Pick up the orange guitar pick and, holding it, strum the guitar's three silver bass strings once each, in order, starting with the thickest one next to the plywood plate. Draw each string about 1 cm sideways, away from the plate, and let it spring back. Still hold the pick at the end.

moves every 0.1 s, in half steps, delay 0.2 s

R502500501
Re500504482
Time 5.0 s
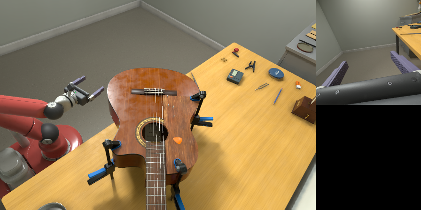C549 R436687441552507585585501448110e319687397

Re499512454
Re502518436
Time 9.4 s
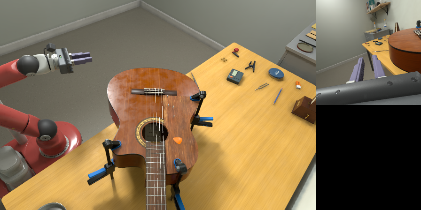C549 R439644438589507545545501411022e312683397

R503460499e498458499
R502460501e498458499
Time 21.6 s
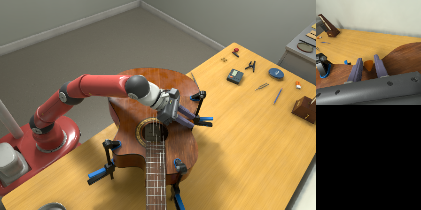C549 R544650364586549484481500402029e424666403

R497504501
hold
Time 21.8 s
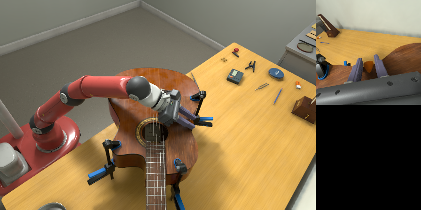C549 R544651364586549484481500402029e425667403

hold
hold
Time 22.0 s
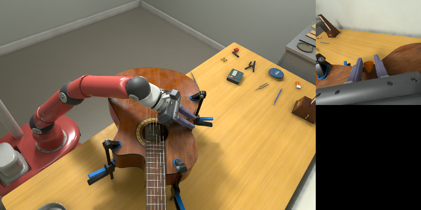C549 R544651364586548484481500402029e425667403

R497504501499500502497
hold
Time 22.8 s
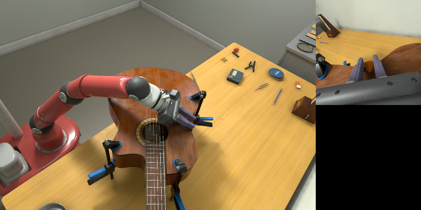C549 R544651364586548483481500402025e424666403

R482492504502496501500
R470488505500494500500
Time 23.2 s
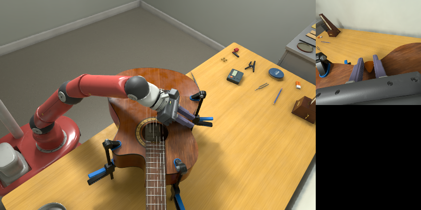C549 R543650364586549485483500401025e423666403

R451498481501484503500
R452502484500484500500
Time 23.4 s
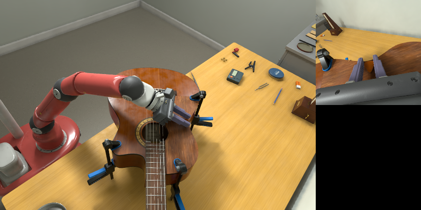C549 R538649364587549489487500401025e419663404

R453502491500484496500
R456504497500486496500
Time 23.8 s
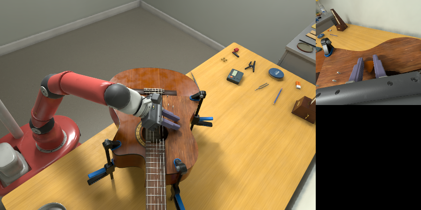C549 R529650361588548499499500400025e409657403

R477502517
R480502517
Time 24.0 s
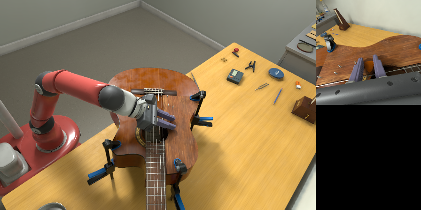C549 R526650362588547500500500400025e405655403

R487502511
hold
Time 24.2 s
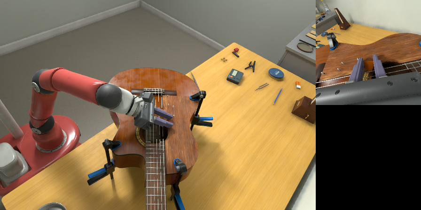C549 R523650363588547500500500400025e402653404

hold
hold
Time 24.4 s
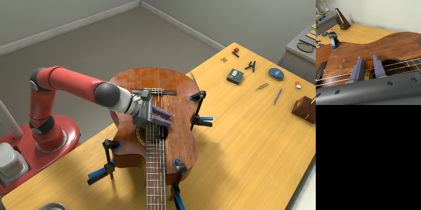C549 R522650364588547500500500400025e400653405

R497496501500498504500
R494490499501498507500
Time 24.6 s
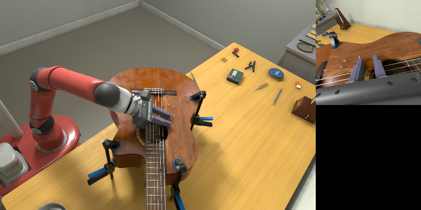C549 R522650364588547500500500400025e400653405

R492486498
R491484500499500502500
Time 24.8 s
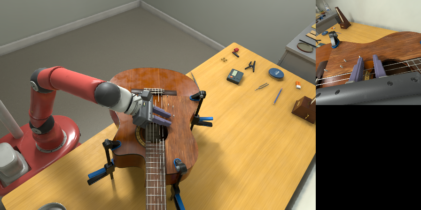C549 R522650364587549501501500400025e401653405

R490484502
R488486501500500500496
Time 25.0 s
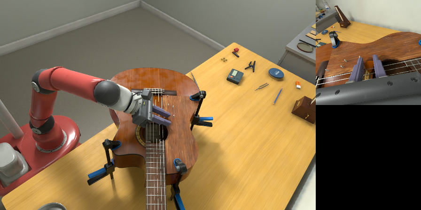C549 R522649364587550501501500400025e402653405

R486490502500500500509
R487494500
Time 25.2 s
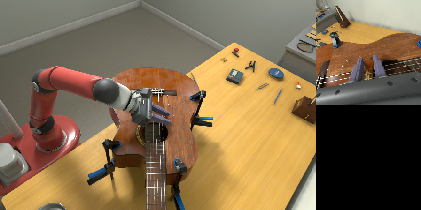C549 R521647364587550501501500400025e402653404

hold
R496500500
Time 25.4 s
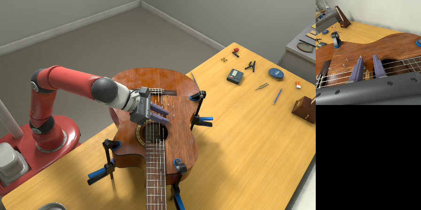C549 R520647364587550501501500400025e401653405

R499502502
R500504500
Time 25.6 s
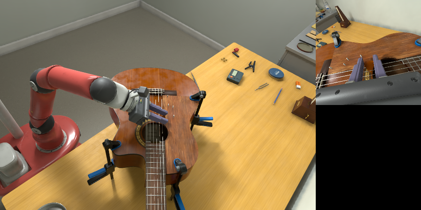C549 R519647364586550501501500400025e400653405

R502504501
R502504501
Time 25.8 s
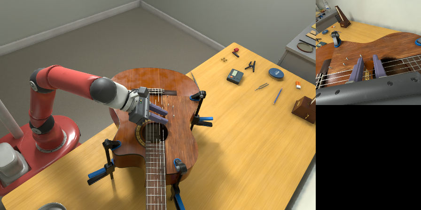C549 R519647364587550501501500400025e400653405

R501504503
R502504501
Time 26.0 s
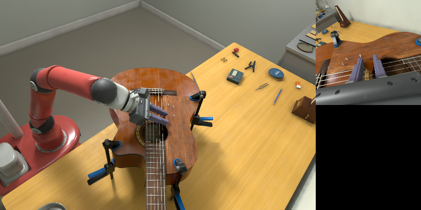C549 R520648364587550501501500400025e400653405

R502502501
R504500500
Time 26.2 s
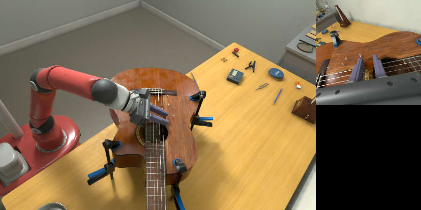C549 R520648364586550501501500400025e400653405

hold
hold
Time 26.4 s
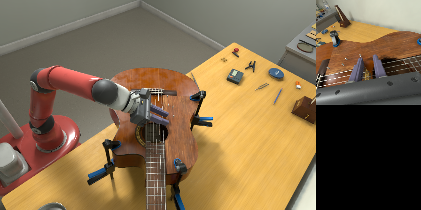C549 R520648364586550501501500400025e400653405

hold
hold
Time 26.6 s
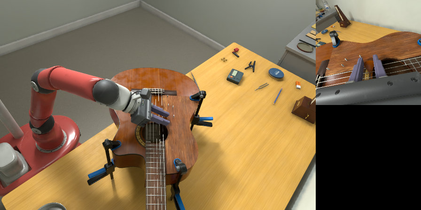C549 R521649364586550501501500400025e401653405

hold
R496498503
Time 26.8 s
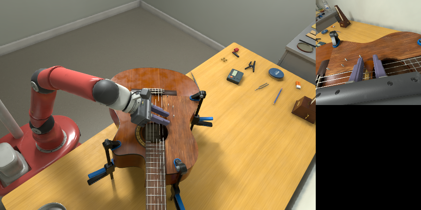C549 R521648364587550501501500400025e401653405

R495496502
hold
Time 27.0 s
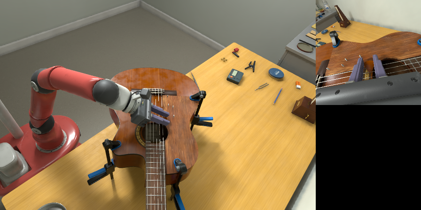C549 R521648364587550501501500400025e401653405

hold
hold
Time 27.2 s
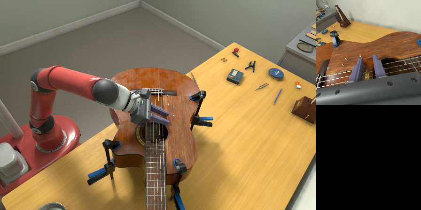C549 R520648364587550501501500400025e401653405

R495496502
R491496500
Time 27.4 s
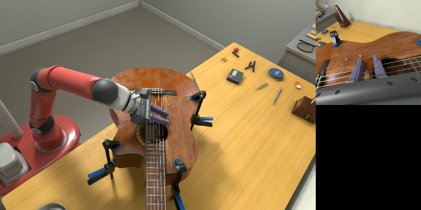C549 R520648364586550501501500400025e401653405

R487492500
R485492499
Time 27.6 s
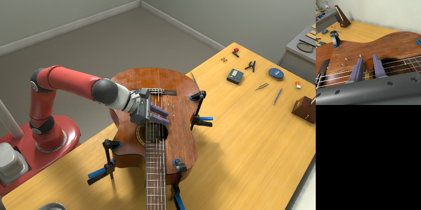C549 R520648364587550501501500400025e400653405

R488492501
R493496501
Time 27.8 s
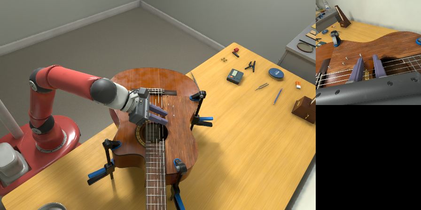C549 R519647364587550501501500400025e400652405

hold
hold
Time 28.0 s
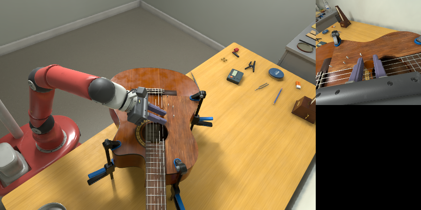C549 R518647364587550501501500400025e399652405

R504492500
R512486499500498500500
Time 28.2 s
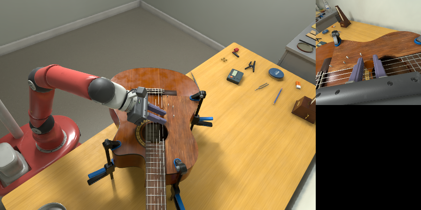C549 R518647364587550501501500400025e399652405

R515486501500494500500
R514488503500492500500
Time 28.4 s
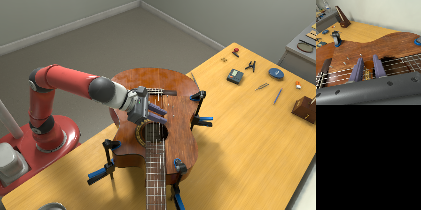C549 R518646364586550501501500400025e399652405

R513492505500492500500
R515498506501492498500
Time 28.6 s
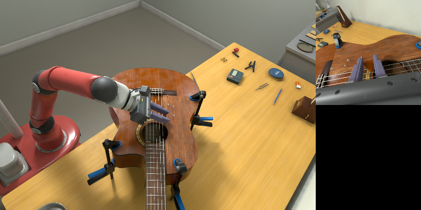C549 R520645364586550503504500400025e402654404

R511504506501494498500
R504508505500496500500
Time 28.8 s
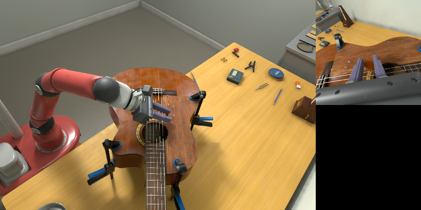C549 R522644365586551506507500400025e405655402

R498508504
R495508502
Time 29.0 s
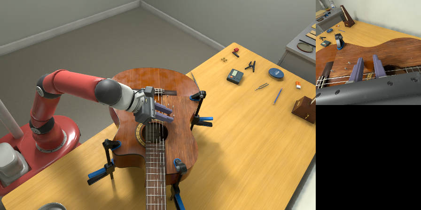C549 R523645365586550508509500400025e407656401

R491504500
R488502501
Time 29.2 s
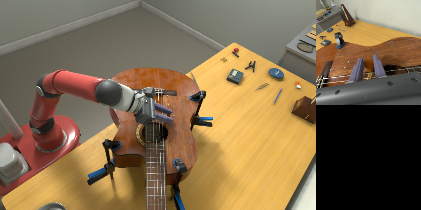C549 R523646365586550508509500400025e406656401

R487498500
R488496501
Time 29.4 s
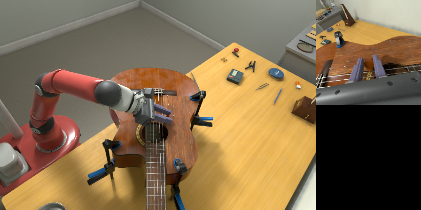C549 R522647365586550508509500400025e405655402

R491498500
R494498499
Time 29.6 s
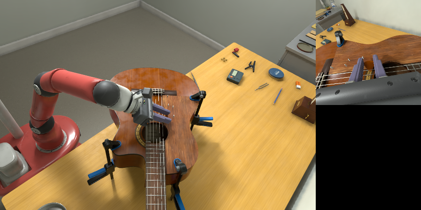C549 R521647365586550508509500400025e404655402

R494496499
R493496501
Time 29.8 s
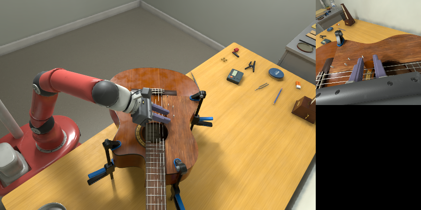C549 R521647365586550508509500400025e403654402

R493496501
R493496501
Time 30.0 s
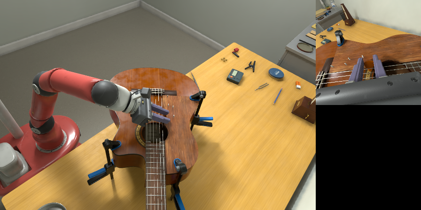C549 R520647365586550508509500400025e403654402

hold
hold
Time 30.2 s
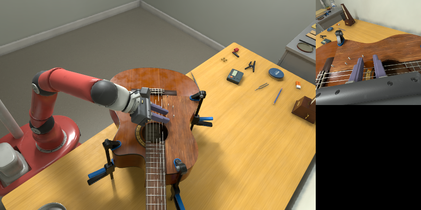C549 R520647365586550508509500400025e403654403

hold
R496496500500498500500
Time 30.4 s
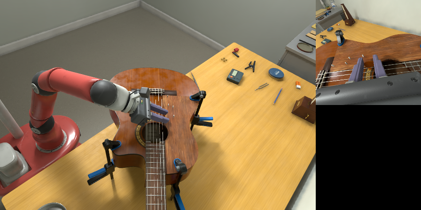C549 R520646365586550508509500400025e402654403

R493496501
R493496501
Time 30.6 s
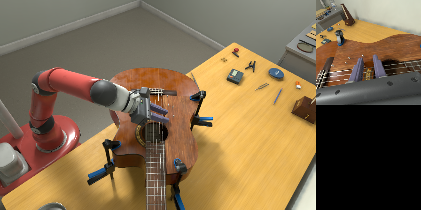C549 R520646365586550508509500400025e402654403

R493496501
hold
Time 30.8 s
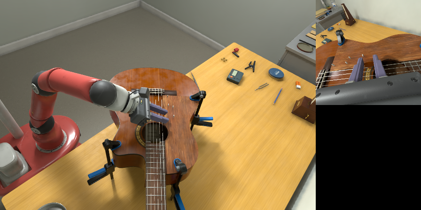C549 R519646365586550509510500400025e402654402

R496500500
R499504502
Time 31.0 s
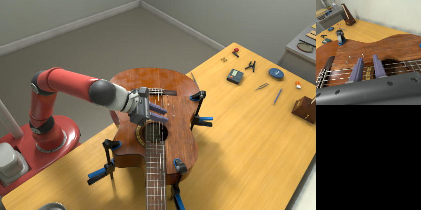C549 R519646365586550509510500400025e402654403

R502504501
R502504501
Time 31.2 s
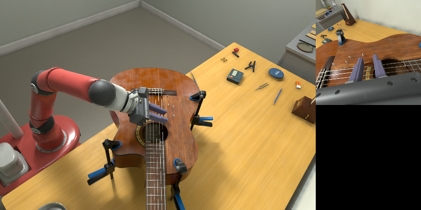C549 R519646365586550509510500400025e402654403

R502504501
R502504501
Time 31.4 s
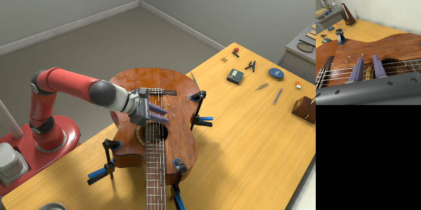C549 R519647365586550509510500400025e402654403

R502506501
R504504502
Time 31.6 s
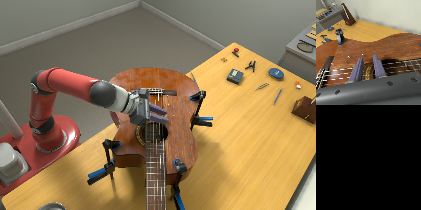C549 R519647365586550508510500400025e402654403

R504502502
hold
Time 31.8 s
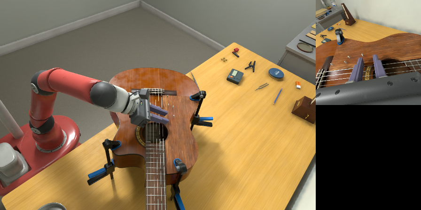C549 R519648365586550508510500400025e402654403

hold
hold
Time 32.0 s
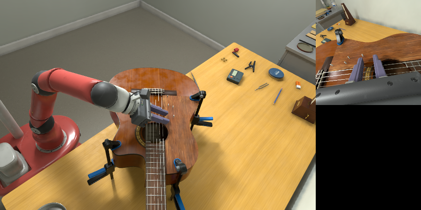C549 R520648365586550509510500400025e402654403

R499500502
hold
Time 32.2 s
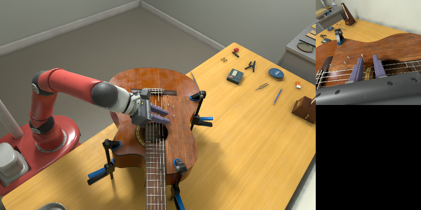C549 R520648365586550509510500400025e402654403

R502502501
hold
